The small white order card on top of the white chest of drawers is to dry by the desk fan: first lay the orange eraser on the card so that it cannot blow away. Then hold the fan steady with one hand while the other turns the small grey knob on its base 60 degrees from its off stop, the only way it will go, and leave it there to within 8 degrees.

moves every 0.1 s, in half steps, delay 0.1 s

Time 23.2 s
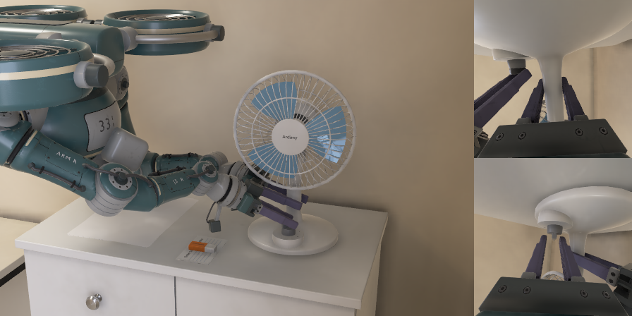C519 R533647579584551521476500597026e443608528 L540641592588525460541500591033e435630634

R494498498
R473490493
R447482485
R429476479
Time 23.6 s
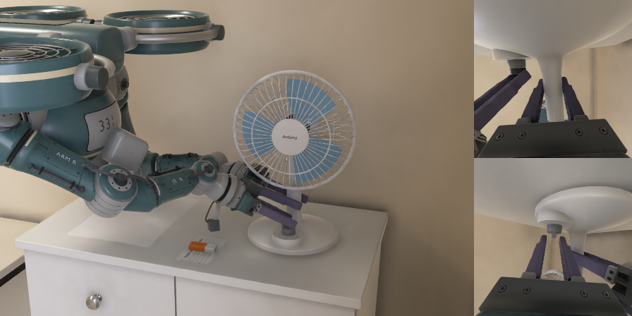C519 R532646579584551521476500597026e443609527 L540641592588525460541500591033e435630634

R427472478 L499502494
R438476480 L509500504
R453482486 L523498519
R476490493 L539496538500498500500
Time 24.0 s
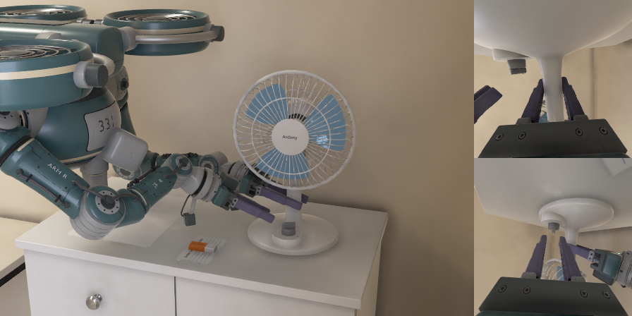C519 R518641575583551521476500597026e439615516 L540641592588525460542500591033e435630634

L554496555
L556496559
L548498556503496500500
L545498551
